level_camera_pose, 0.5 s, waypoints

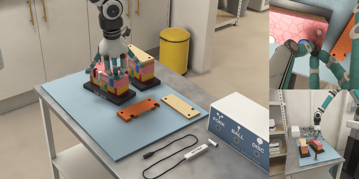R -68 666 1135, 4 100 5, 12 4 -99, 12, tips 0 -13 147, 98 -32 141, 9 12 147, -8 11 147, -97 -32 142. Base. Camera 793, 0 54 84, 100 0 0
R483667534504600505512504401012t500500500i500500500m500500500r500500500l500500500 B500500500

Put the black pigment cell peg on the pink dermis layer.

R483668534505600505512505401000t500507497i504499497m497494497r504495497l495499496
